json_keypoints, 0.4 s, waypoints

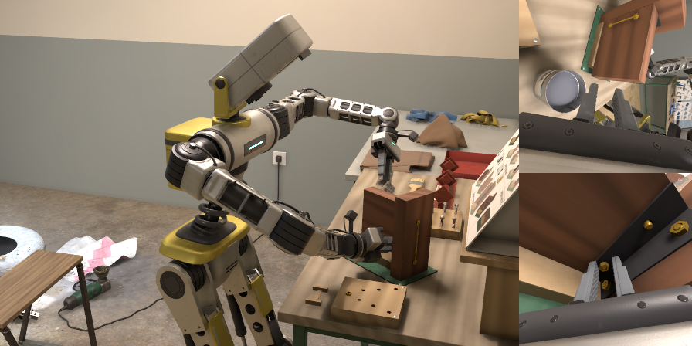R 454 180 893, 61 77 -17, 56 -27 78, 22. L 336 405 1007, 21 -74 -64, -29 -67 68, 24. Base. Camera 880 -1400 1667, -45 83 -33, 88 47 0
{"right": {"points": [380.8, 87.5, 913.9, 442.2, 185.9, 876.8, 465.9, 174.6, 909.7]}, "left": {"points": [311.3, 494.4, 1083.5, 330.0, 390.7, 1022.0, 342.6, 420.2, 991.9]}, "base": [0.0, 0.0, 0.000]}

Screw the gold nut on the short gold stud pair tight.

{"right": {"points": [374.9, 90.2, 895.6, 450.9, 181.7, 871.6, 457.1, 178.8, 907.0]}, "left": {"points": [311.1, 494.6, 1082.3, 329.8, 390.9, 1020.8, 342.4, 420.4, 990.6]}}
